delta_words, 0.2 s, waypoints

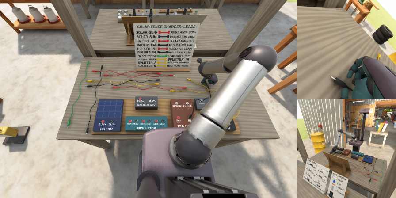R 447 780 558, -1 100 -1, 96 1 27, 13, tips 17 27 106, 17 67 107, 6 44 75, -10 40 66, -22 39 59. Base. Head 0 62. Camera 1643, 0 88 47, 100 0 0

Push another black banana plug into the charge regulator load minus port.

R down 18 away 3 tipaway 1 tipright 1 close 1t500499500i500500500m499500501r500500500l500500500 B500500500
